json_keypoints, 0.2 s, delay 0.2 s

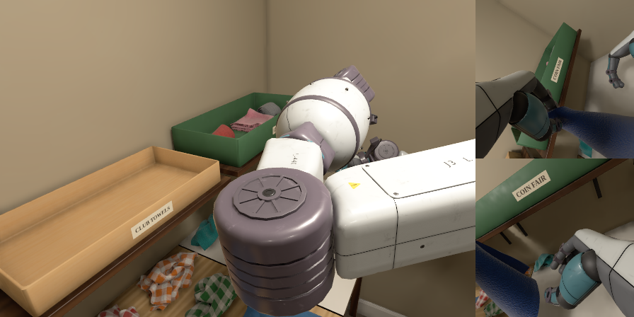R 566 -108 993, 19 85 -49, 98 -19 3, 40, tips 21 28 153, 30 88 155, 6 88 154. L 586 63 1193, 46 17 -87, -68 69 -23, 0, tips 22 -48 152, 30 -69 154, 6 -68 153. Base. Camera 200 774 1518, 57 -71 -41, -79 -61 -5
{"right": {"points": [544.0, -210.7, 1051.8, 537.0, -102.4, 992.4, 595.6, -114.0, 994.4], "thumb": [21.3, 28.0, 153.2], "index": [30.1, 88.0, 154.5], "middle": [5.8, 88.3, 154.3]}, "left": {"points": [531.3, 43.2, 1297.9, 579.5, 70.2, 1190.9, 593.2, 56.3, 1195.5], "thumb": [22.5, -48.4, 152.1], "index": [30.1, -69.0, 154.3], "middle": [6.0, -68.1, 152.8]}, "base": [0.0, 0.0, 0.000]}

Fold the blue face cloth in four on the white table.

{"right": {"points": [609.6, -176.3, 1048.7, 588.1, -65.3, 998.0, 649.2, -70.1, 998.7], "thumb": [20.9, 27.7, 153.2], "index": [30.1, 88.8, 154.5], "middle": [5.8, 89.3, 154.3]}, "left": {"points": [531.6, 43.2, 1297.9, 579.8, 70.2, 1190.8, 593.4, 56.3, 1195.3], "thumb": [22.6, -56.5, 149.2], "index": [29.5, -63.2, 151.9], "middle": [6.0, -67.9, 152.7]}, "base": [0.1, 0.0, 0.000]}
